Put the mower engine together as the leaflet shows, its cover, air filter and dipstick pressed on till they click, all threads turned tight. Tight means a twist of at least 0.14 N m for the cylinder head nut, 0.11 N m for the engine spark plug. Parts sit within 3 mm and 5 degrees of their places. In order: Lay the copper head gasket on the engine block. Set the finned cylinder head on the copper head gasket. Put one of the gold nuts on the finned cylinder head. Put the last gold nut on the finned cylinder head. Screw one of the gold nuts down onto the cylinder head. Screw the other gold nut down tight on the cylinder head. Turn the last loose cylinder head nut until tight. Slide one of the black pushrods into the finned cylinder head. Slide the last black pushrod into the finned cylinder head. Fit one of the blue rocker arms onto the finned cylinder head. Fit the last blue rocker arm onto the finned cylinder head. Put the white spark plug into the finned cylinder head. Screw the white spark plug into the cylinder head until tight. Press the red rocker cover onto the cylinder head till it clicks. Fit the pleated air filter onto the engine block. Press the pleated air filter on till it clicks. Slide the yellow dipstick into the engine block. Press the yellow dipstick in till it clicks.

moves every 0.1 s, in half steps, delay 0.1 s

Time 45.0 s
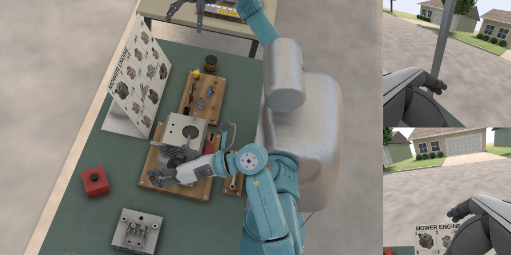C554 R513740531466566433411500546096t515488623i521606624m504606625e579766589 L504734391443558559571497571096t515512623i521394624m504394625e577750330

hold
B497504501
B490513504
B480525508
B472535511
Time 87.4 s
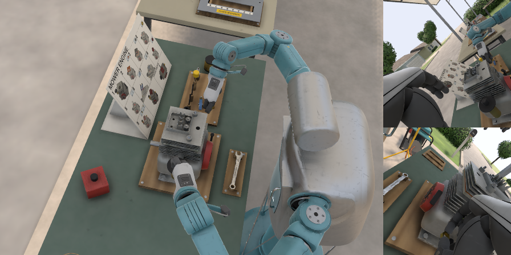C554 R543812498498600496460496408002t518534606i518557608m506545563e607786561 L514761391492594533521534408082t515502625i521404626m504404625e558766310

R478426447500462500500
R475442443500458500500
R473458440500458500500
R473470440500458500500
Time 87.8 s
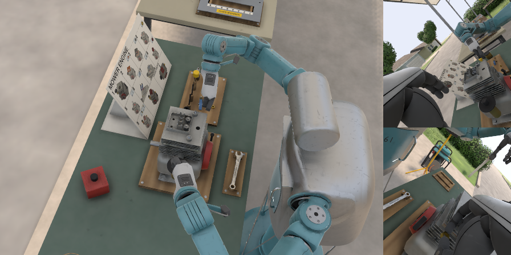C554 R538795487499600496488496401002t518534606i518557608m506545563e584786552 L514761391492594533521534408082t515502625i521404626m504404625e558766310

R473478440500456500500
R473482440500458500500
R473484440500458500500
R475486441500458500500e444466433
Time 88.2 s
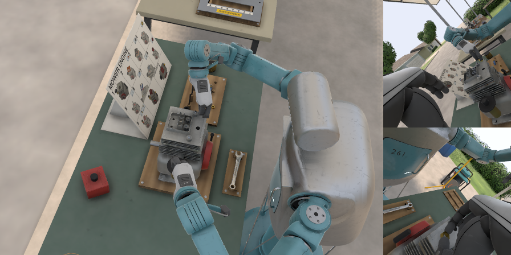C554 R533790474501600496520496402002t518534606i518557608m506545563e566783537 L514761391492594533521534408082t515502625i521404626m504404625e558766310

R475488441500458502500e455452440
R475490443500458502500e459446437
R475490443500458500500e465446432
R476492445500462500500e469446431
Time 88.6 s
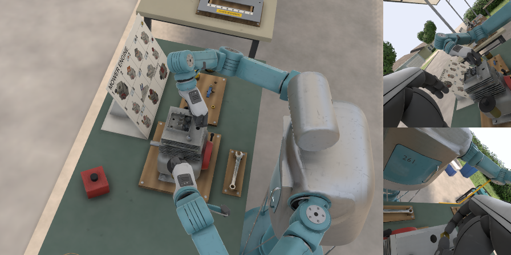C554 R527787461502600497551496414002t518534606i518557608m506545563e555774523 L514760391492594533521534408082t515502625i521404626m504404625e558766310

R478494454500468502500e478454437
R484498463500474502500e484466445
R489508475500482502500e490480463
R493518486500490500500e496492483
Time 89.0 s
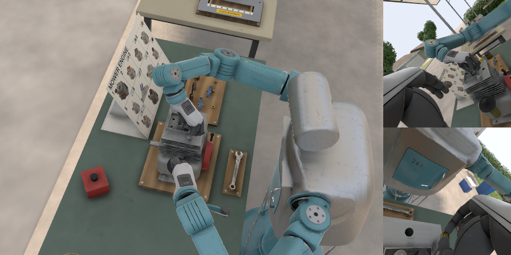C554 R523786451503600497571496429002t518534606i518557608m506545563e550764509 L514760391492594533521534408082t515502625i521404626m504404625e558766310

R497514495500496500500
hold
R500500500
hold
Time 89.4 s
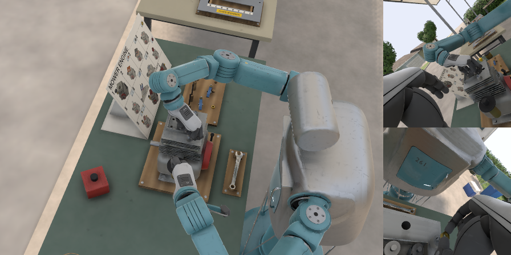C554 R522788449503600498574496433002t518534606i518557608m506545563e550764507 L514761391492594533521534408082t515502625i521404626m504404625e558766310

R498502500
R500506500
R500510498500498500500e501498502
R500510500e501494502
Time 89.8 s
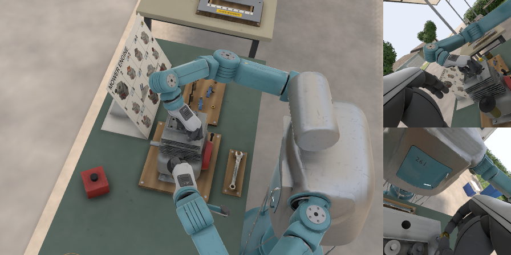C554 R522789449503600498574496433002t518534606i518557608m506545563e550764507 L514761391492594533521534408082t515502625i521404626m504404625e558766310

R500508500e503494505
R500506500
R498506500
hold
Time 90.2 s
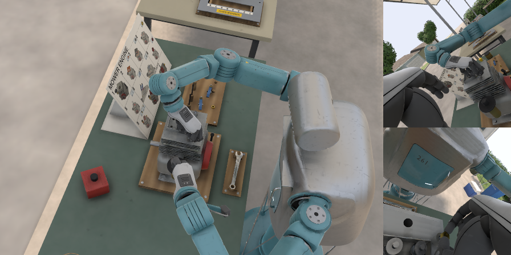C554 R522791449503600498575496434002t518534606i518557608m506545563e550763507 L514761391492594533521534408082t515502625i521404626m504404625e558766310

R500502500
hold
hold
R500502500500510500500
R500502500498522500500t499503498
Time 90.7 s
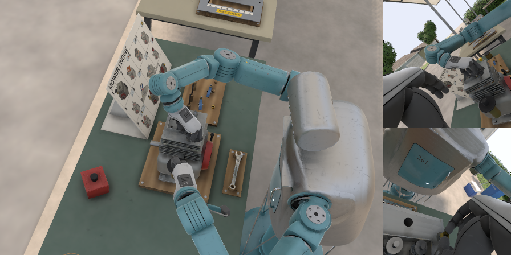C554 R522791449503600498574496433002t518534606i518557608m506545563e550763507 L514761391492594533521534408082t515502625i521404626m504404625e558766310

R498502501498538500500
R498502501500554500500
R498502501500570500500e529496570
R499502504500584500500
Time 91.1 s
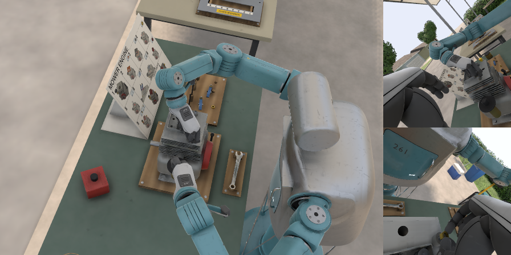C554 R521791448501600497549497413002t515534606i518557608m506545563e552764515 L513761391492594533521534409082t515502625i521404626m504404625e558766310

R503502507499596498500
R504504509496602499500t506502498e552474576
R505502505496602501500
R507502504498598500500
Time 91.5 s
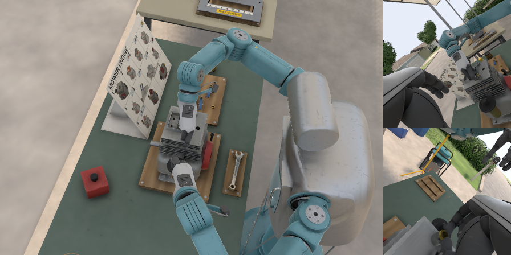C554 R520791449498600497480497402001t515535606i519557607m506545563e561760531 L513761391492594533521534408082t515502625i521404626m504404625e558766310

R508502500498596500500
R509502498498596500500
R509502498498596501500
R507502496500600500500e489440450
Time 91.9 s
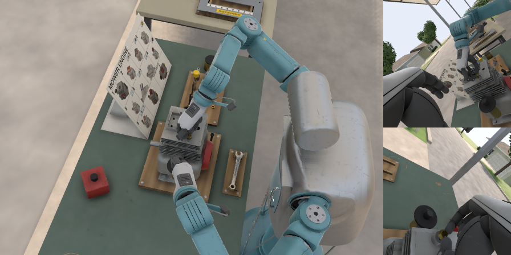C554 R520791451497600498420496440001t515535606i519557608m506545563e568749535 L513761391492594533521534408082t515502625i521404626m504404625e558766310

R506502493500604500500
R506500493500606502500
R504500493501592502500e474456410
R500500492501570502500e481468424
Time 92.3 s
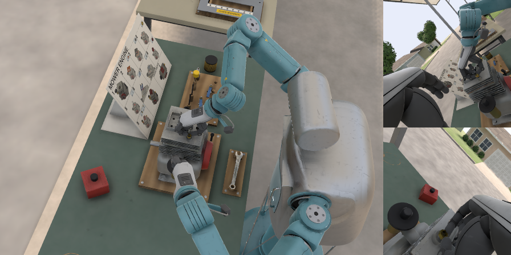C554 R522791452496600500401496511001t515535606i518557608m506545563e564738523 L514760391492594533521534408082t515502625i521404626m504404625e558766310

R498500491502544500500e488482448
R498500491502520500500
hold
L499500498
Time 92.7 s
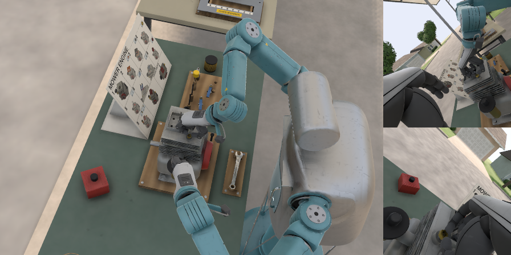C554 R522791451496600502407495537001t515535606i518557608m506545563e562734512 L514761391492594533521534408082t515502625i521404626m504404625e558766310

Rt504502499
Rt502501499i500498499
Rt500499500i500501500
hold
Rt501498500i500502500
Rt501498500i500502500
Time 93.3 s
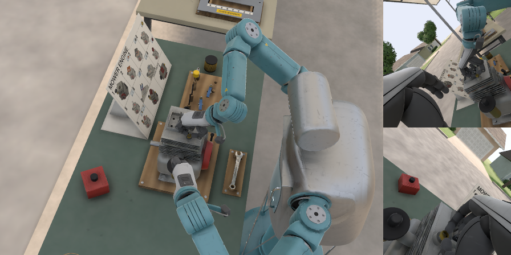C554 R522791451495600502407495537003t514534606i518558608m506545563e561734512 L514761391492594533521534408082t515502625i521404626m504404625e558766310

Rt501496500i500503500
R498500500t501494501i499506499m500499505
Rt502495500i499504499m500498507
Rt502500500m500499507
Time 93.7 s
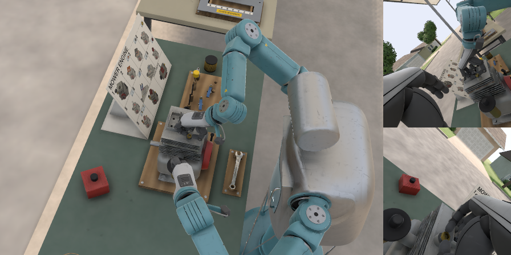C554 R521791450495600502407495537009t515529606i518562608m506544564e561734511 L514761391492594533521534408082t515502625i521404626m504404625e558766310

Rm500500506
R500494500t501502500
R500484500m500501503
R500476500
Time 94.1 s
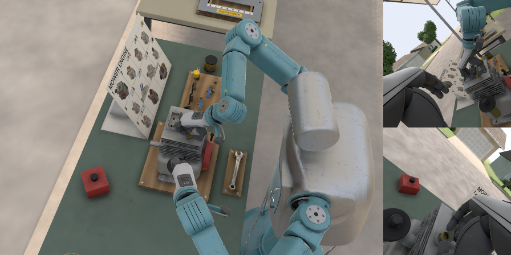C554 R521791450495600502407495537010t517529606i518565607m506543573e561733511 L513761391492594533521534408082t515502625i521404626m504404625e558766310

R500474500
R500482500
R500492500
hold
